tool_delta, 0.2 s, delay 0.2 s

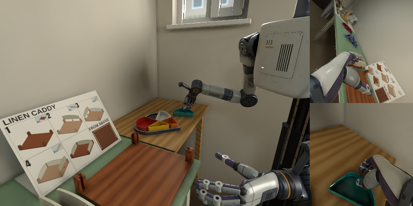R 205 454 1163, -34 94 1, 22 7 97, 25, tips 15 27 125, 21 67 126, 4 67 125, -13 67 121, -28 69 110. L 131 296 336, -78 -1 62, 62 -8 78, 96, tips 15 12 123, 21 -106 124, 4 -106 125, -13 -107 122, -28 -104 102. Base. Camera 494, -1 33 94, 100 2 0

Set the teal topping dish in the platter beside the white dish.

R497501508500500500498t500503500i500497500m500497500r500498500l500497500 L500500500 B500500500
